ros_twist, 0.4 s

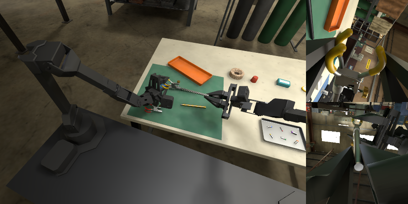R 360 -22 136, 5 99 -11, -94 1 -34, 8. L 375 165 134, 92 -33 -19, 23 6 97, 46. Camera -137 29 639, 58 24 -78, 38 -93 0

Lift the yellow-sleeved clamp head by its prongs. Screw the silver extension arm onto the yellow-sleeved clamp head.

right_twist: {linear: {x: -0.004, y: 0.001, z: 0.000}, angular: {x: 0.09, y: 1.95, z: -0.20}}
right_gripper: {position: 0.000}
left_twist: {linear: {x: 0.001, y: 0.001, z: 0.000}, angular: {x: -0.01, y: 0.00, z: 0.01}}
left_gripper: {position: 0.036}
